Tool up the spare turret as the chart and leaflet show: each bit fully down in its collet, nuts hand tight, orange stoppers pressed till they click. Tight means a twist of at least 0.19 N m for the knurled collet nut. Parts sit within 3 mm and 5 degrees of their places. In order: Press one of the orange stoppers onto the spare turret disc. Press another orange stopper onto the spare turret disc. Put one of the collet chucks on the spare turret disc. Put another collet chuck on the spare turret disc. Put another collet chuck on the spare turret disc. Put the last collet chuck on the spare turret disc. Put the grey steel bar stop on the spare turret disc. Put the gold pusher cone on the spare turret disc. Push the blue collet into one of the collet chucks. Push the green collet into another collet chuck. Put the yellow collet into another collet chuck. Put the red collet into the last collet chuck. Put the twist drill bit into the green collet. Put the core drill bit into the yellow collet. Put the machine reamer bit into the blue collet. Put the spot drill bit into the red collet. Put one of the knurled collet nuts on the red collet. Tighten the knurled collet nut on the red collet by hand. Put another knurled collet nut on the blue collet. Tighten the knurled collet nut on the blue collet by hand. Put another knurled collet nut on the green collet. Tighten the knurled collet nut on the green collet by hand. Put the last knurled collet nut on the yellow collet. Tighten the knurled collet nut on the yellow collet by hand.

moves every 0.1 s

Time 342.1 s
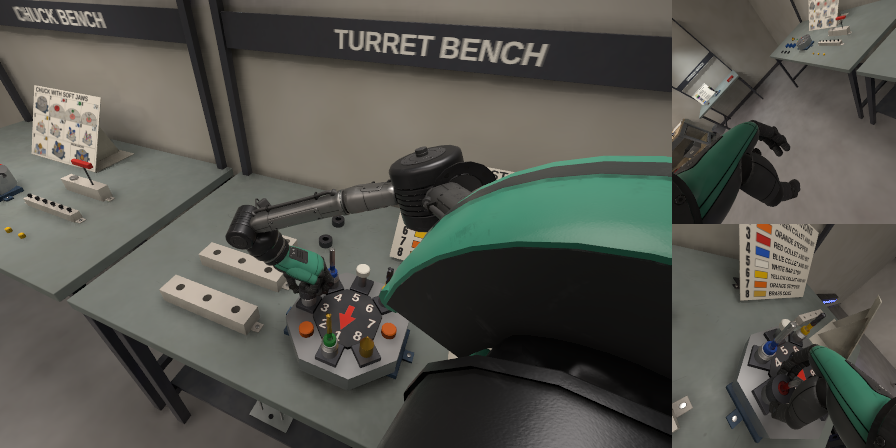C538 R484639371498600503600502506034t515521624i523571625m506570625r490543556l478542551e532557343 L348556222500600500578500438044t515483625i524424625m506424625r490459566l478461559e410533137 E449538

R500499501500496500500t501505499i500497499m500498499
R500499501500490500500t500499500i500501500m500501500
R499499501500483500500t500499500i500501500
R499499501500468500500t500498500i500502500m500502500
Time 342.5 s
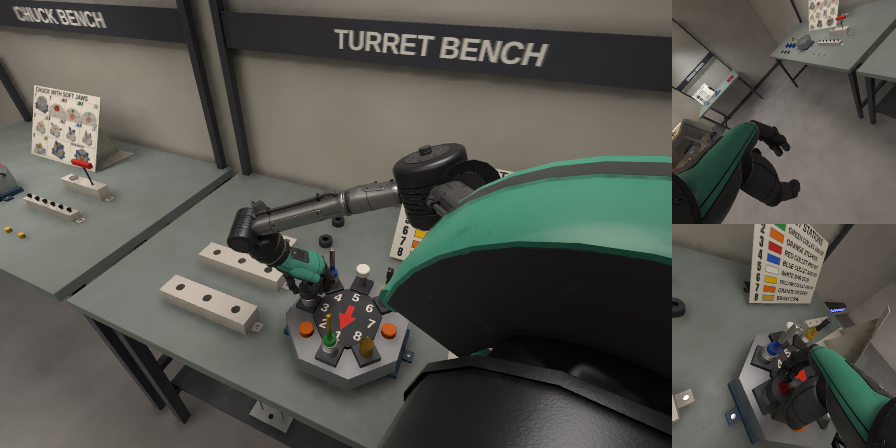C538 R484639371498600502598501520038t515520624i523573625m506572625r490543556l478542551e534556343 L348556222500600500578500438044t515483625i524424625m506424625r490459566l478461559e410533137 E449538

R498500501500453500500t500498500i500502500m500502500e522488502
R498500500500446500500t500497500i500503500m500502500
R499499499500445500500i500502500
R500500498500445500500
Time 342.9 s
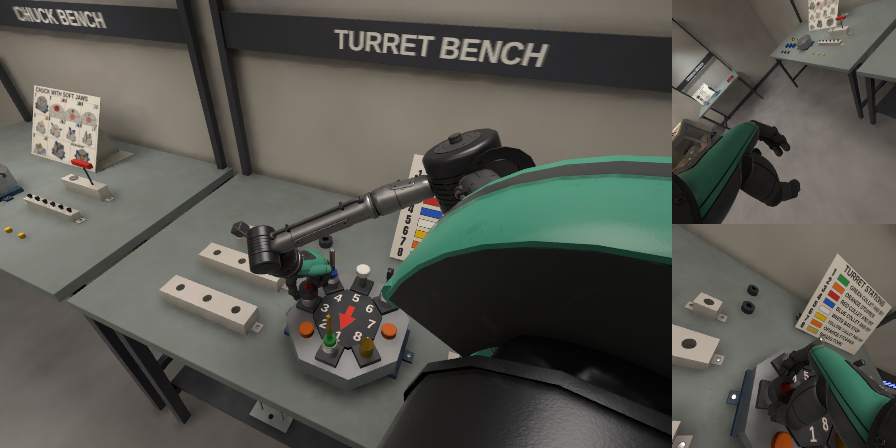C538 R484639371497600500560501580043t515517624i523575625m506575625r490543556l478542551e545551344 L348556222500600500578500438044t515483625i524424625m506424625r490459566l478461559e410533137 E449538

R500500498500445500500m500501500r500499502l500499502
R500500499500445500500r500497504l500499503
R500500499500444500500t500501500r500498506
R501500499500444500500m501500500r500499505l501498504
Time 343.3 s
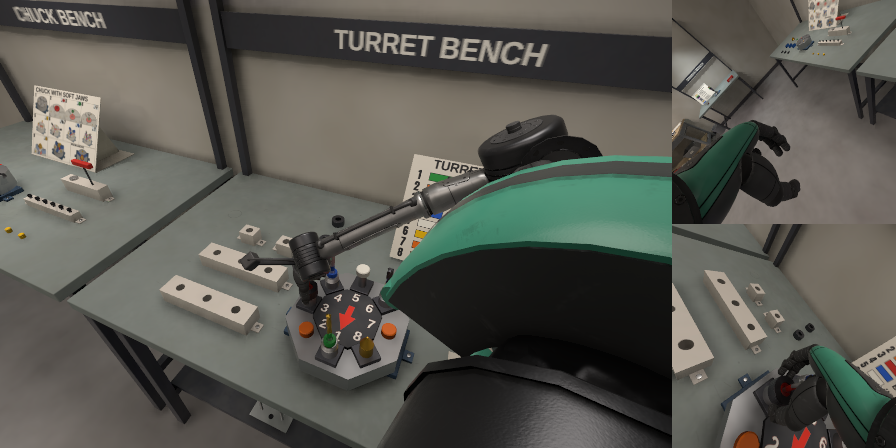C538 R483639370498600498485501599044t515517624i523576625m506576625r490540560l478541553e561546340 L348556222500600500578500438044t515483625i524424625m506424625r490459566l478461559e410533137 E449538

R501500499500447500500r500500503
R501500499499456501500r500500502l500499502
R501500500499466501500r500500502l500500502
R501500501499471501500r500500502
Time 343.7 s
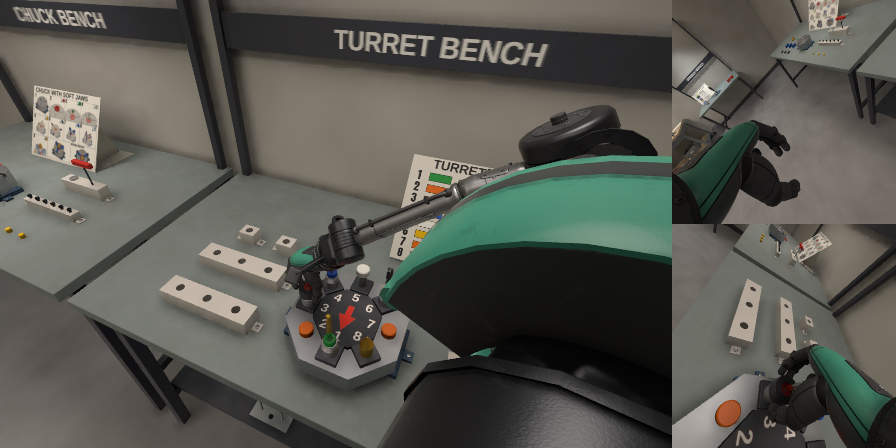C538 R483639369500600498428502569043t515518624i523576625m506576625r490540564l478539556e569542336 L348556222500600500578500438044t515483625i524424625m506424625r490459566l478461559e410533137 E449538

R501500501499473500500r500500502
R501499501499475500500r500500502l500500502
R501499500500477500500
R500500500500478501500
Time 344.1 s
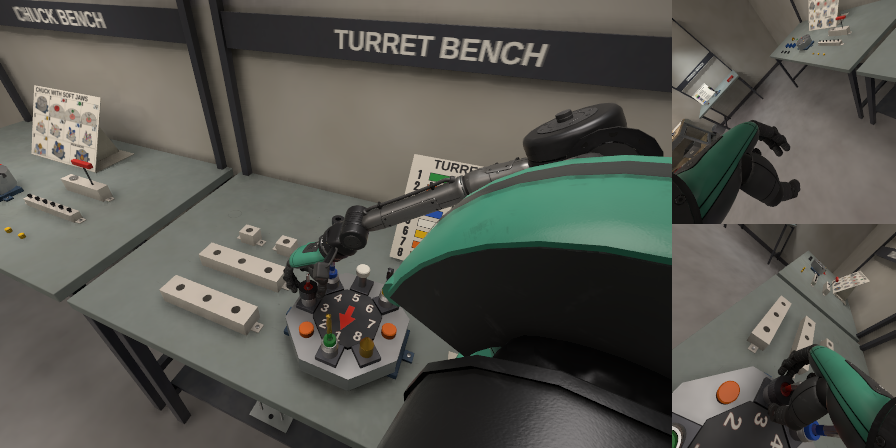C538 R484639370501600497408502539043t515518624i523576625m506576625r490540566l478539559e570542336 L348556222500600500578500438044t515483625i524424625m506424625r490459566l478461559e410533137 E449538

R500501499500478500500l501500501
R500500500500478500500
R501500499499473500500
R500499499499467500500
